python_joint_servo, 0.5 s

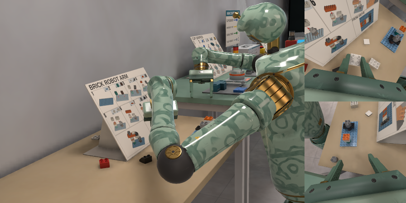R joints 103 64 -73 95 -96 114 -113, 524 -280 882, -19 53 -82, 94 34 0, 77. L joints 68 54 -36 131 -132 95 -22, 519 161 865, 37 -52 -77, -82 -57 -1, 31. Torso joints 134. Base. Camera -26 1174 1230, 47 -85 -23, -88 -48 -5
right.servo_j([1.804, 1.109, -1.274, 1.649, -1.673, 1.997, -1.969])
right.gripper.move(0.077)
left.servo_j([1.178, 0.944, -0.620, 2.287, -2.297, 1.658, -0.378])
left.gripper.move(0.031)
torso.move(0.134)
base.move(0.000, 0.000, 0.000)

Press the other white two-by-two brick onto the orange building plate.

right.servo_j([1.804, 1.110, -1.273, 1.650, -1.672, 1.997, -1.969])
left.servo_j([1.361, 0.590, -0.860, 2.223, -2.459, 1.761, -0.324])
left.gripper.move(0.028)
